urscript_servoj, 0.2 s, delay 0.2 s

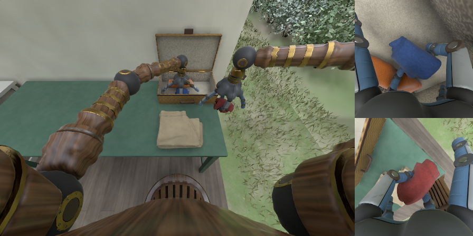R joints 59 106 -99 125 98 -74 -112, 556 -257 1016, 0 0 -100, -100 8 0, 12, tips 0 -14 179, 122 0 174, -3 17 180, -121 0 175. L joints 3 79 -96 45 84 -76 44, 861 -25 829, 5 0 -100, -100 0 -5, 89, tips 0 55 179, 146 0 158, 0 -54 179, -146 0 157. Torso joints 319. Base. Head 0 56. Camera 109 -2 1551, 55 0 -83, 1 -100 0
servoj([1.0384, 1.8474, -1.7300, 2.1849, 1.7110, -1.2846, -1.9538]) # right
rq_move(240) # right
set_thumb([0.000, -0.014, 0.179]) # right
set_index([0.122, 0.000, 0.174]) # right
set_middle([-0.003, 0.017, 0.180]) # right
set_ring([-0.121, 0.000, 0.175]) # right
servoj([0.0515, 1.3724, -1.6692, 0.7899, 1.4578, -1.3231, 0.7656]) # left
rq_move(138) # left
set_thumb([0.000, 0.055, 0.179]) # left
set_index([0.146, 0.000, 0.158]) # left
set_middle([0.000, -0.054, 0.179]) # left
set_ring([-0.146, 0.000, 0.157]) # left
set_torso([0.319])
set_base([0.000, 0.000, 0.0000])
set_head([0.0052, 0.9789])

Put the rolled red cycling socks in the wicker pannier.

servoj([1.0132, 1.8346, -1.7271, 2.1390, 1.7083, -1.2952, -2.0021]) # right
rq_move(255) # right
set_thumb([0.000, -0.009, 0.176]) # right
set_middle([0.000, 0.007, 0.175]) # right
servoj([0.0826, 1.4190, -1.6358, 0.8584, 1.4575, -1.3846, 0.7935]) # left
